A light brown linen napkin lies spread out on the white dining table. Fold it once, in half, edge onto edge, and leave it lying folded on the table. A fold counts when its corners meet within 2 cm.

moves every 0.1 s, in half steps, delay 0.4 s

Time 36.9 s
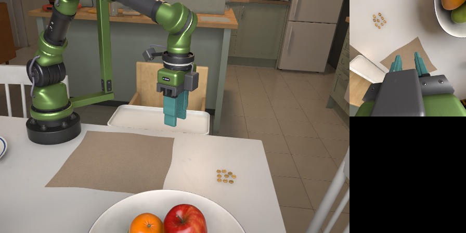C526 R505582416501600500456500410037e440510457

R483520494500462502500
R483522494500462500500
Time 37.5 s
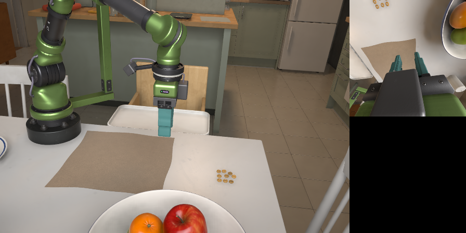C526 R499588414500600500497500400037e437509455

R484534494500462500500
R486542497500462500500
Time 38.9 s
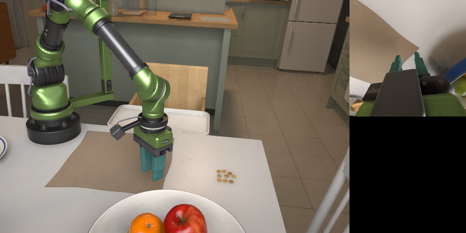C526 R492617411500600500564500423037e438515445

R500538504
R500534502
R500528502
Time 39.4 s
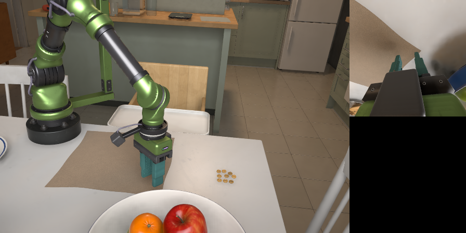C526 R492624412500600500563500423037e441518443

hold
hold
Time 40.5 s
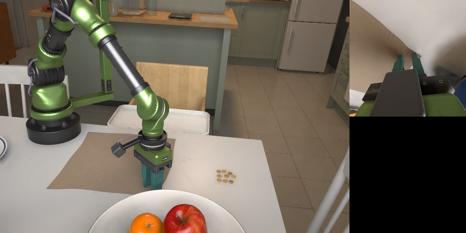C526 R492629412500600500563500423026e442520442

R498506500500500502495
hold
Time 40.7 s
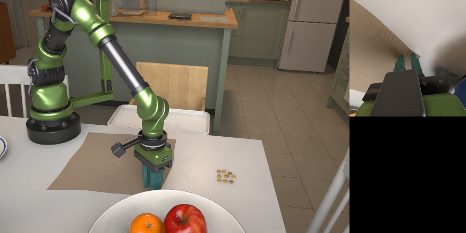C526 R492629412500600500563499423021e442520442

R498506500502500500497
hold
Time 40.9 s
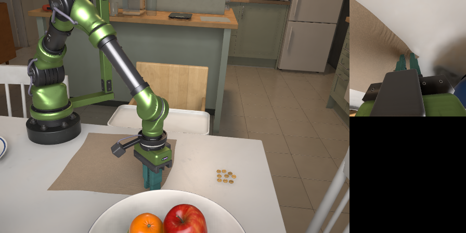C526 R492629412501600500563499423015e442520442

R498506502500502500497
hold
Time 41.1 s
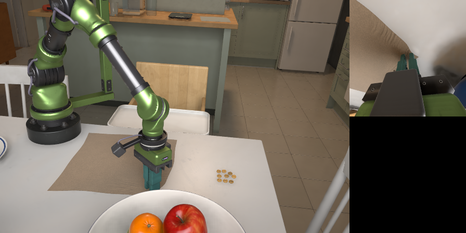C526 R492629412500600499564500423010e442520442

hold
hold
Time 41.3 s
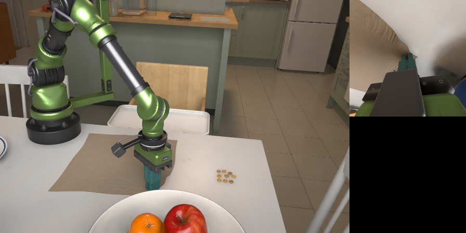C526 R492629412500600500563500423006e442520442

hold
hold
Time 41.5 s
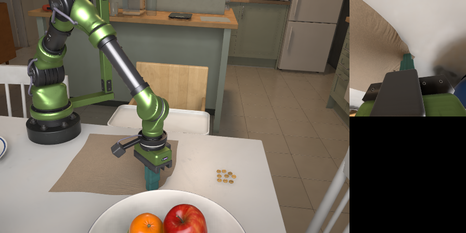C526 R492629412500600500563499422000e442520442

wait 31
R500506500
R505498492502498502500
R514488481500494500500
R523478468500492500500
R530470463500492500500
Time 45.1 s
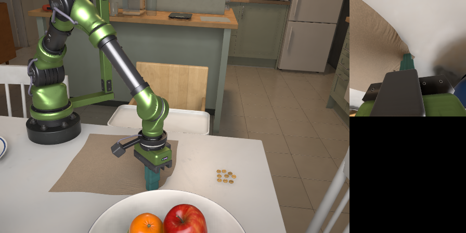C526 R493629412500600500563499422000e442520442

R539456472498500502500
R543440490498512502500
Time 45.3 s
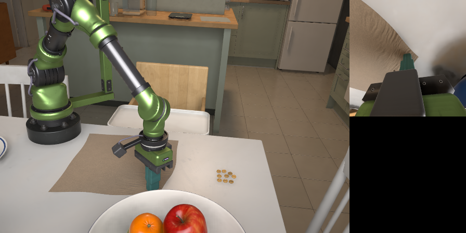C526 R494628410500600500564500424000e443520441

R537436514496524504500
R525440531495530506500
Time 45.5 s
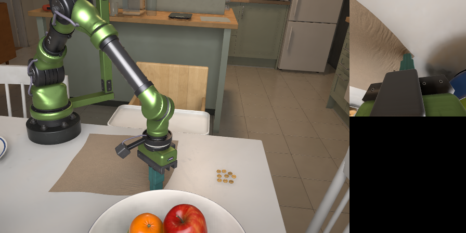C526 R497625406500600500567500425000e443522440

R508452543493534505500
R491466545494536503500
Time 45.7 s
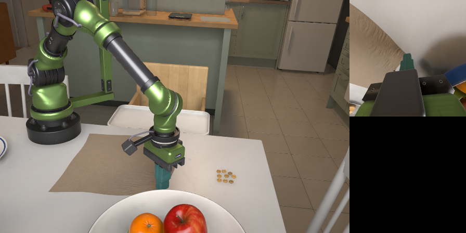C526 R502619405499600499564500423000e445522441

R479476544494536503500
R473482544494536503500
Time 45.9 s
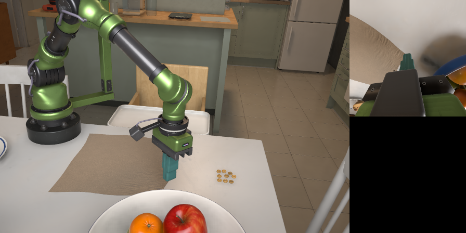C526 R504612408497600498555500417000e446520445

R467486545494536503500
R463488546494534503500
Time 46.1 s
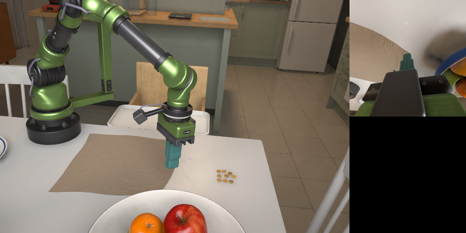C526 R504608413495600496543498410000e445517450

R463492542494532503500
R468494537496528502500
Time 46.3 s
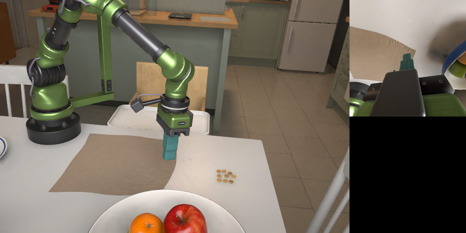C526 R501606418493600494531496405000e444513454

R480496522498518502500
hold
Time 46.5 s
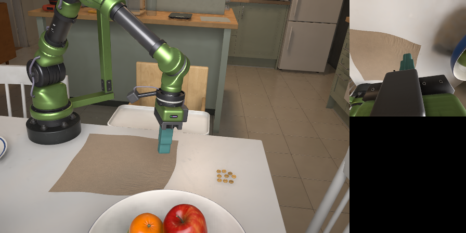C526 R497605422491599492519494402000e441510458

R498500500
hold
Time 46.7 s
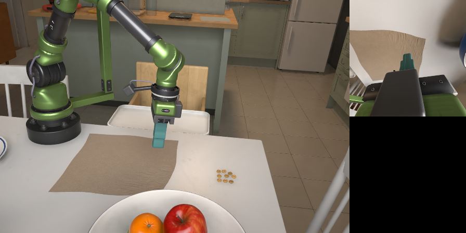C526 R493604426490599491508492401000e439508461

R500502498500498500534
R501514488502488498500
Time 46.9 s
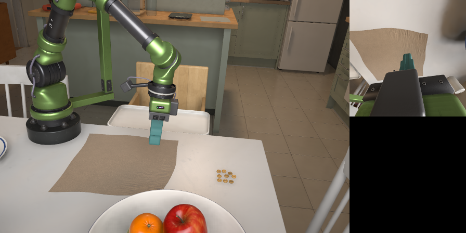C526 R492604428489599491505492400000e438507462

R500526476506474499500
R501532470508468497500
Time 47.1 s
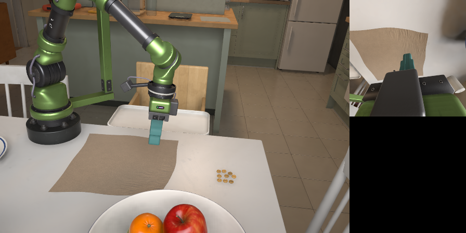C526 R492604427489599491505492400000e438508462

R501532468509466495500
R501532468507466495500
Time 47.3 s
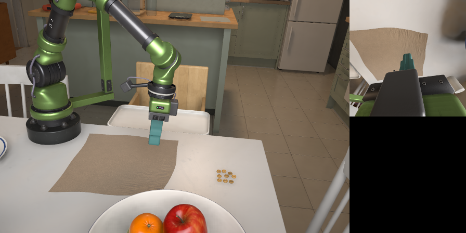C526 R492605426490599491509492401000e439508461

R501532466506466497500
R501532466507466495500
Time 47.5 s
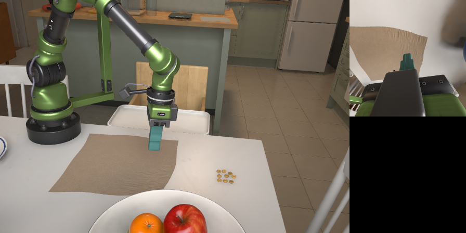C526 R493608423492599493520495402009e440509458

R501534468505466494500
R501536472505470494500
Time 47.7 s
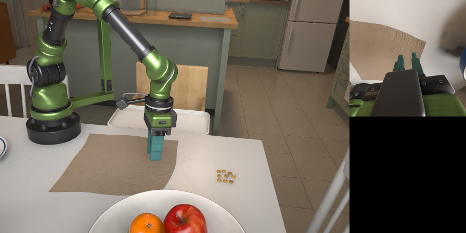C526 R493612420494600495532498405034e440511454

R502536478504476496500
R500534484502482496500
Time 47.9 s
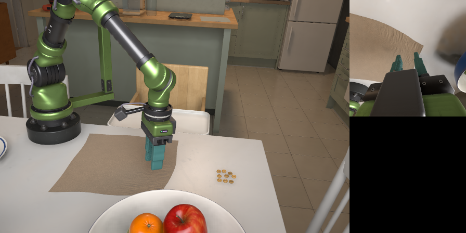C526 R493615416496600497544499410034e440513450

R501532490500488498500
R499530494
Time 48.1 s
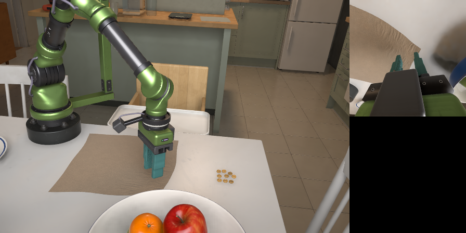C526 R493619413498600499554500416034e441516447

R500524496500498500500
R500520500
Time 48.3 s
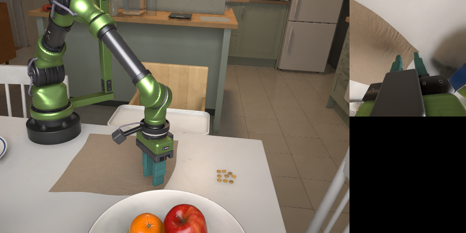C526 R493623411500600500560500420034e441518444

R500514500
hold
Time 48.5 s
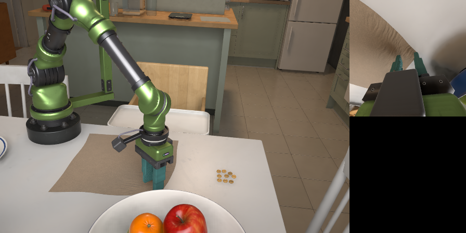C526 R493626411500600500562500422034e442519442

hold
R500504500500500500497
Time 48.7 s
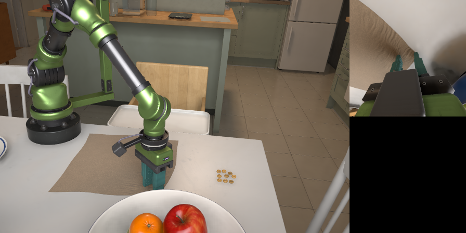C526 R493628410500600500562500422034e443520441

hold
hold
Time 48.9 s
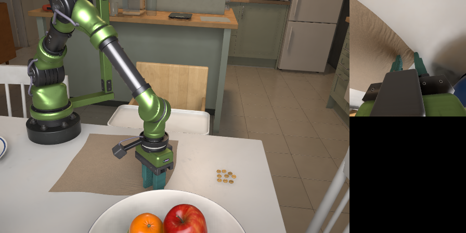C526 R493629410500600500562500422034e443521441

R498504500500500500508
R498504502500500500497
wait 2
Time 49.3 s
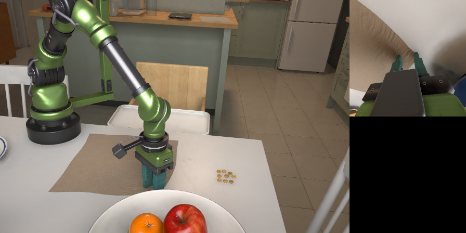C526 R493629410500600500562500422031e443521441

R498504500500500500508
R498504500500500500497
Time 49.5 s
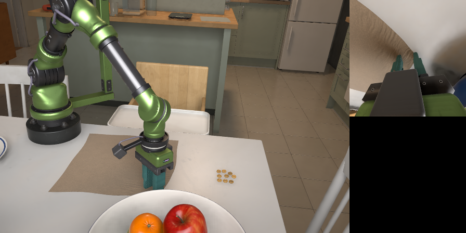C526 R493629410500600500562500422031e443520441

hold
hold
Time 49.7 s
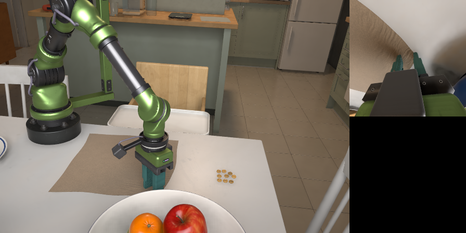C526 R493629410500600500562499422032e443520441

R500504500500500502508
hold
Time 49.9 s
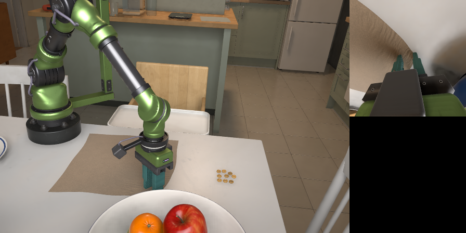C526 R493629410501600500562499422029e443520441

R498504502500500500497
R498504502
hold
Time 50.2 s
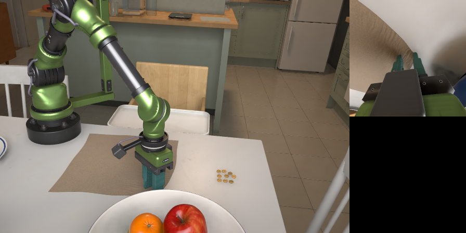C526 R493629410500600500562500422026e443521441

hold
hold
